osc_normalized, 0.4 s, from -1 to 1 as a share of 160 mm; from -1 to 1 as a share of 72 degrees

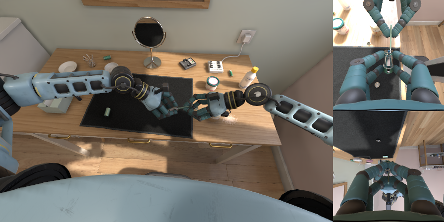R 388 -54 169, 0 84 -54, -100 2 2, 0, tips 19 -7 131, 19 6 130, -19 8 131, -19 -8 131. L 392 14 151, 0 -70 -71, -100 -1 0, 14, tips 19 15 130, 19 -15 130, -19 -17 130, -19 16 130. Base. Head 6 60. Camera 119 6 618, 49 5 -87, 10 -100 0

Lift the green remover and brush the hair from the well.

[0.111, 0.028, 0.025, 0.003, -0.357, 0.350, 1.00, 0.000, 0.000, 0.000, 0.000, 0.000, 0.000, 0.000, 0.000, 0.000, 0.000, 0.000, 0.000, 0.002, 0.000, -0.001, 0.000, 0.000, 0.000, 1.00, 0.000, 0.000, 0.000, 0.000, 0.000, 0.000, 0.000, 0.000, 0.000, 0.000, 0.000, 0.000, 0.000, 0.000, 0.000, 0.000, 0.000]
